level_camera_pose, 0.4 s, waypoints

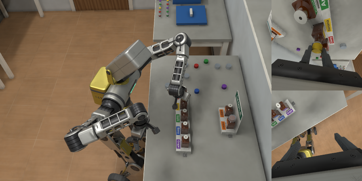R -58 1144 674, 0 100 0, -38 0 -93, 110. L 194 1331 1060, 33 83 45, -80 0 60, 31. Base. Camera 1469, -6 76 64, 100 8 0
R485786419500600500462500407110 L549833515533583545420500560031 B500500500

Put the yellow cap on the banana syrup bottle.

L549835516533583545420500560021
